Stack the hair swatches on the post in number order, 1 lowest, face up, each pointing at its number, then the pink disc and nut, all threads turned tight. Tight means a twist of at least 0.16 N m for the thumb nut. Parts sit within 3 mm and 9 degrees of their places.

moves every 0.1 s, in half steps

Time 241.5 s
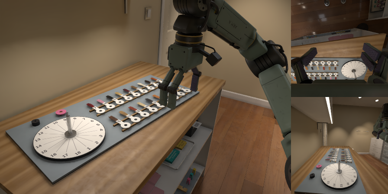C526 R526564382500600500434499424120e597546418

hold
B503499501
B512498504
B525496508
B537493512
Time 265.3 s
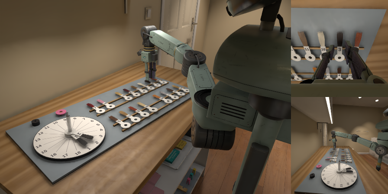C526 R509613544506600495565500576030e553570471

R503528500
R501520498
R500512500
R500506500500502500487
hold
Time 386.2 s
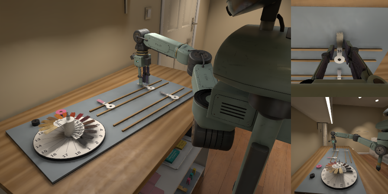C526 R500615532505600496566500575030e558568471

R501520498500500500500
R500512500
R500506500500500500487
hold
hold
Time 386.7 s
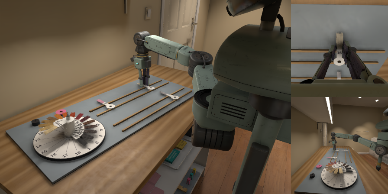C526 R500618532505600496566500575019e560570471

hold
hold
hold
R498484496500498500500
R494462491500494500500
R484430471500484500500
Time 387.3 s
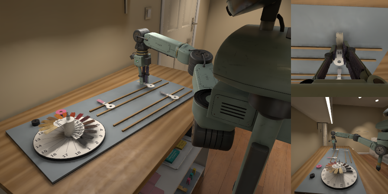C526 R499613531505600496563500578018e559568471

R472406447500472500500
R459400422500460500500
R448410399498452499500
R443444390498450499500
R441472386498450499500
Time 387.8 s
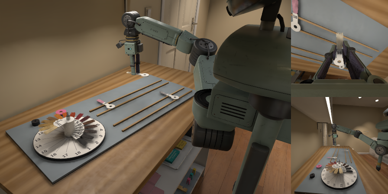C526 R488592509507600499532499595018e559556466

R440490383497450500500
R439498382497448500500
R437502380497448500500
R437502380497448500500
R439502384497450500500
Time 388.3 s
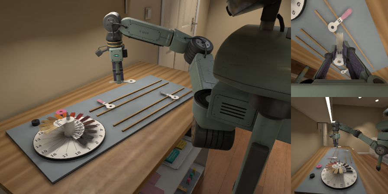C526 R471591475507600502480499598018e554554466

R439502384497450500500
R437502380497448500500
R438502383500450500500
R438500383500450500500
R438500383497450500500
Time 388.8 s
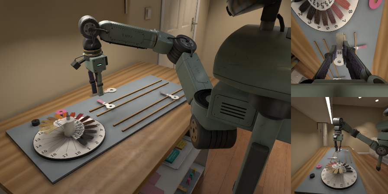C526 R454591443506600505437499578018e537553464

R439500382497450500500
R439500384499450502500
R439500384499450502500
R441500388500450500500
R446500395500450500500
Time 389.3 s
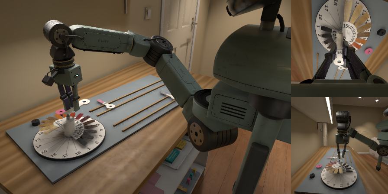C526 R438591411503600507408500540018e512552455

R453500410499456502500
R468500439499468502500
R480500463499478502500
R490500483
hold
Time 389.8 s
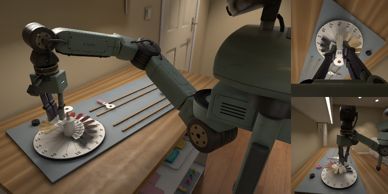C526 R431591399501600507402500519018e500553447

R499500502500500500500
hold
hold
R502500501
hold
hold
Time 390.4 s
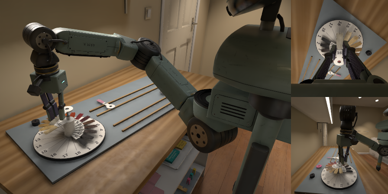C526 R431591399501600507402500519018e501553447

R500510500500500500493
R500518500
R500522500
R500522497497498500504
R500520497
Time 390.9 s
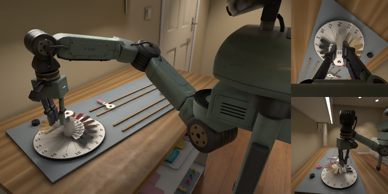C526 R431596399501600506402500518017e501555448

R500516500500500500500
R502516501
R500518500
R499514502
R499508502
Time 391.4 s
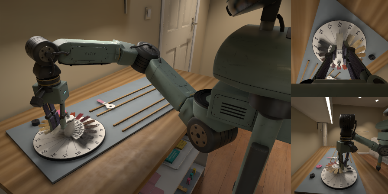C526 R431600399501600506402500518017e500557449

R500504500
hold
hold
hold
R500500500500500500510
R500500500500500500508
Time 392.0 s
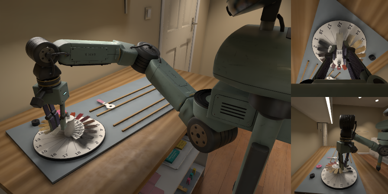C526 R431600399501600506402500519019e500557450

hold
hold
hold
hold
R500482500500500500505
R500466500
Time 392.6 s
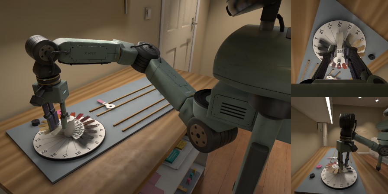C526 R431597399501600506402500518028e500557449

R503454502500502500500
R508458509500506500500
R524472525500518500500
R542490547500532500500
R566500572500544500500
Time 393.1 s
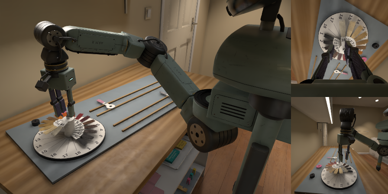C526 R438590406502600506406499535030e507552451

R583500590500552500500
R591500598500556497500
R594500601500556497500
R598500606500558497500
R600500607501558498500
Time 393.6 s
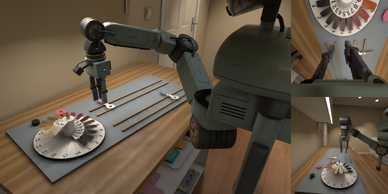C526 R463590434504600504437500577030e538552464

R596506602501554498500
R598512606501556498500
R596518605498556499500
R596526602498556499500
R596532602501554498500
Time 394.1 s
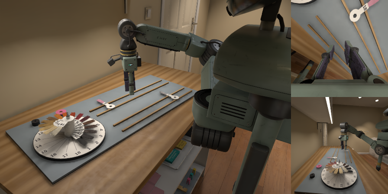C526 R487594459506600501479501598030e570556465

R596534605501556498500
R596534605501556498500
R596536605501556498500
R598536606501556498500
R593534602501556498500
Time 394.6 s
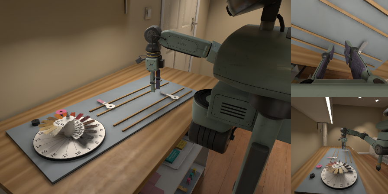C526 R516605490506600497536501593030e592563459

R586532595501554498500
R573526580501550498500
R552518557501538498500
R531512536503524500500
R511506516503510500500
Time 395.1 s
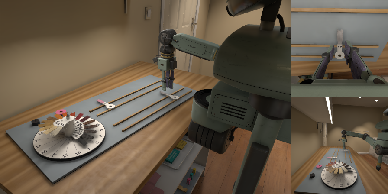C526 R530610506505600495565501576030e599566457

hold
R499500502
hold
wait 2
R497508500
R497518500
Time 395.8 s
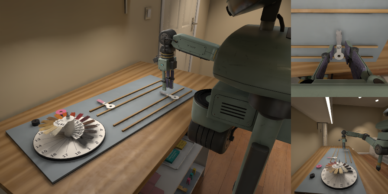C526 R530610506505600496566500575030e599566457

R498528499
R501532498500498500500
R501528498
R501520498
R501512498
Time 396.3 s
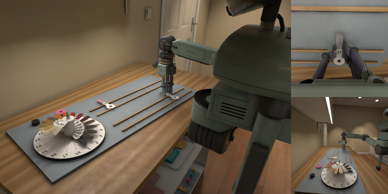C526 R530618506505600496566500576030e600569457

R500506500500500500487
R500502500
hold
hold
hold
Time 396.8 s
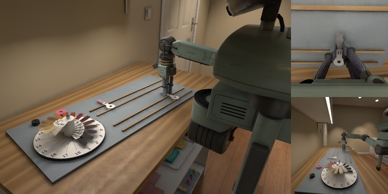C526 R530618506505600496566500575018e600569457

hold
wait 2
R497484498500498500500
R492462491500494500500
R478430473500480500500
R459404454500462500500
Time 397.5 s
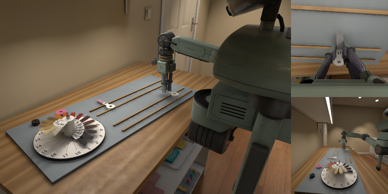C526 R528610503505600496560500580018e599566457

R437398430500448500500
R422412411498440499500
R413442400498434499500
R410472397498434499500
R408492399497434500500
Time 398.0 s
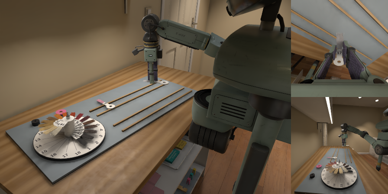C526 R508591480507600500509499600018e587556459

R408498396499434502500
R406502395499434502500
R410502397497436500500
R406502395497434500500
R407500398499434502500
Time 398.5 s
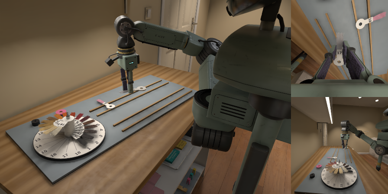C526 R483591452506600504449500586018e564555465

R408500399499436502500
R408500396500436500500
R406502395500434500500
R408500399499436502500
R408500396497434500500
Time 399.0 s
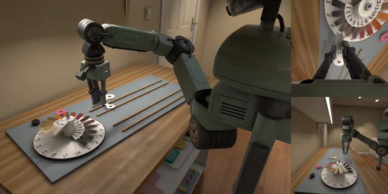C526 R458591424503600507409500541018e531554463

R410500397499436502500
R418502409499438502500
R430502423499442502500
R448500443499456502500
R468500466499472502500
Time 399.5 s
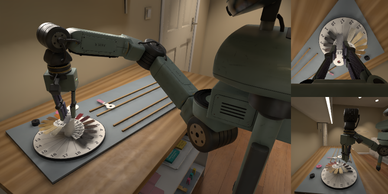C526 R438591401500600507401501488018e505555452

R484500488499486502500
hold
hold
R500500500
hold
hold
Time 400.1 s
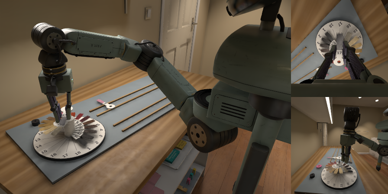C526 R436591399499600506402500482018e503556451

R500510500499500502493
R500518500
R500522500
R500522500
R500520500
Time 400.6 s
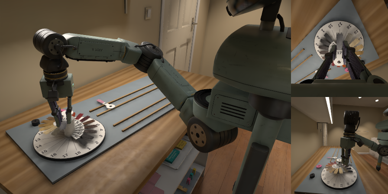C526 R436595399498600506402500482017e503558452

R500516500
R500514500
R500514500
R500510500500500500500
R500506500
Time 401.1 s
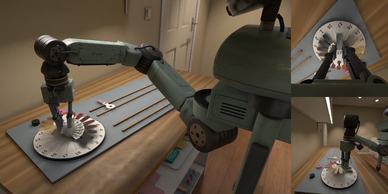C526 R436599399499600506402500483017e503559453

hold
hold
hold
R500500500500500500510
R500500500500500500508
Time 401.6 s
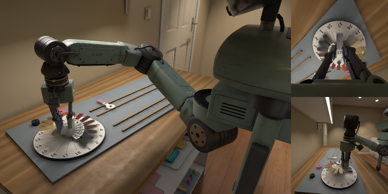C526 R436599399498600506402500483022e503560453

hold
hold
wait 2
R500482500500500500505
R500466500
R500458503
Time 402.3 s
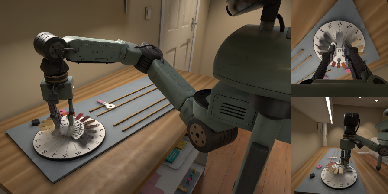C526 R436597399498600506402499483028e503558452

R503462510500498500500
R509476532500490500500
R515494556498482499500
R524502585498476499500e556512539
R530500607498474499500e576502542
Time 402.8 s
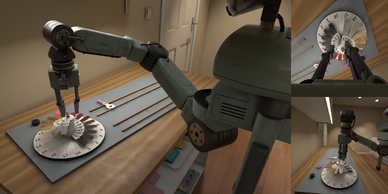C526 R439590411498600505404499471030e511558457

R533500620497472498500e579508542
R533500622497470498500e580500533
R534504625497470498500e575502526
R535508624498472499500e568512523
R534528625498472499500e566512519
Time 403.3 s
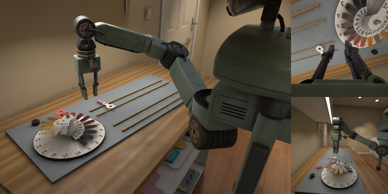C526 R449591444498600501416499446030e532560466

R533548622500470497500e558520519
R532566611500472497500e547528518
R527578598500474497500e542526514
R518564569500480497500e527516508
R512540541500486500500
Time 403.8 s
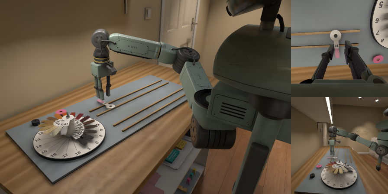C526 R456608472500600499431500428030e544566470

R504518518
hold
hold
hold
hold
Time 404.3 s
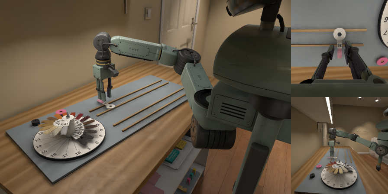C526 R457610474500600500433499426030e545567470

R487508510496498495500
R474518521494498491500
R477530518493500492500
R487534510496500495500
R496528505
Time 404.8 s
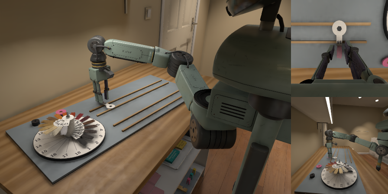C526 R453614477505600495433500425030e538570470

R498520499
R501512498
R500506500499500502487
hold
R500502500500500500500
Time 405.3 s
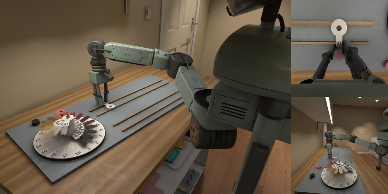C526 R452618477505600495434499425025e538571471

hold
hold
hold
R501484498500504500500
R499462494500512500500
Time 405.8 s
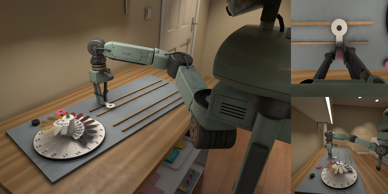C526 R453616477505600495432500427018e538571470

R496430479500534500500
R493404462501558498500
R490400443501580498500
R488412429502594501500
R489442422500600500500
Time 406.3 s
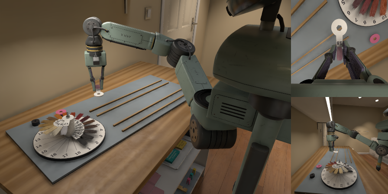C526 R450593463501600494401500485018e537557466

R488472419499602502500e510448477
R487492420499602502500e511454478
R488498419499602502500e504476488
R488502419499600502500e490498497
R486502422500598500500e479510502
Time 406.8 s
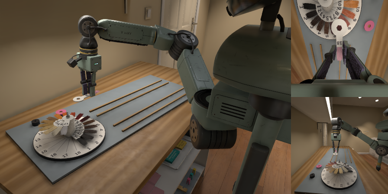C526 R447591441495600496429499571018e537548461

R488500423497598500500e474504498
R487500420499600502500e469502494
R489500422500600500500e460506493
R487502420500600500500e453506490
R488502423499598502500e451504486
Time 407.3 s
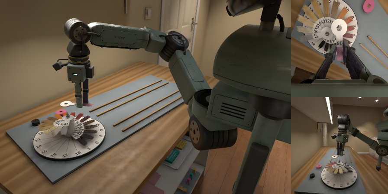C526 R444591420493600502514499599018e528549459

R489500422499600502500e442508484
R491500426500598500500e436514482
R490500430500598500500e442502474
R491500446499580502500e455502476
R494498465499558502500e469502484
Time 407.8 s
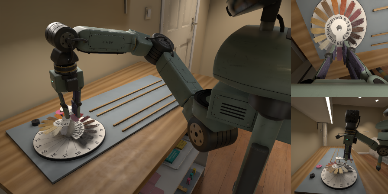C526 R441591403496600506580499561018e513550454

R498500483500534500500e484498491
R500500493e494498495
hold
hold
hold
hold
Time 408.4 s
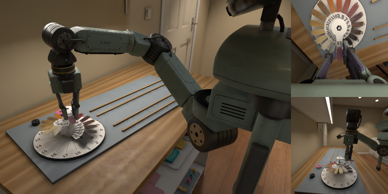C526 R441591401497600507588499548018e511550452

R498510499500502500493
R497518498
R497522498
R498522499499502502504
R500520500
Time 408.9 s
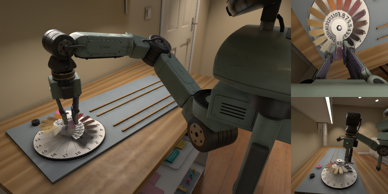C526 R441595400497600506588500547017e510551453

R500516503500500500500
R499512502
R500510500
hold
hold
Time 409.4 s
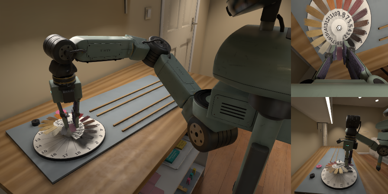C526 R441598401497600507588500547017e510553454

hold
R500500500500500500510
R500500500500500500508
hold
hold
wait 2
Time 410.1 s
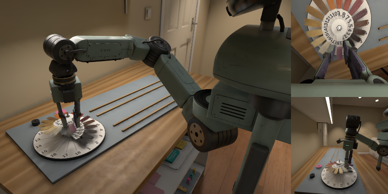C526 R441598401497600506588500547025e511553454

R500482500500500500529
R499466502
R493464512
R484470528498504499500
R468482556497508498500
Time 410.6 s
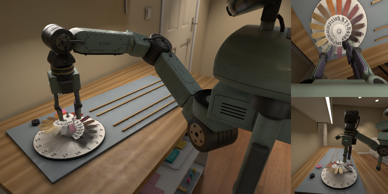C526 R439591404497600506589500546045e511550453

R454494581497508498500
R443502602497510500500
R435510614497512500500
R430528620496512499500
R430552620496510499500
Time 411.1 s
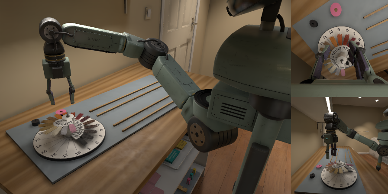C526 R423593431500600502593500537054e507555453

R438572609498510499500
R448578593500510500500
R464562565500508503500
R476542542
R487518518
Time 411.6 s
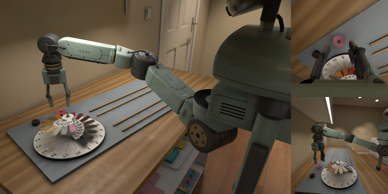C526 R412609452500600499595500530054e500566453

hold
R500500500502502501500
R500500500
hold
hold
hold
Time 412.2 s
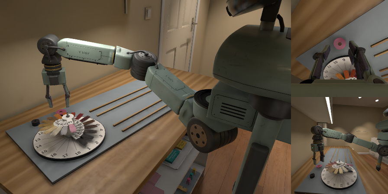C526 R411610453500600500596500529054e500566453

R500500500500510500500
R500500500500524500500
R502504501500540500500
R502508501500554500500
R499516502500548500500
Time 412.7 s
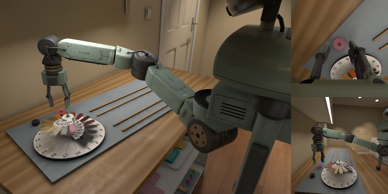C526 R411611453500600500600500501054e500566453

R500524500500532500500
R500526500500514500500e500518507
R500522500
R500518500
R500518500500500500500
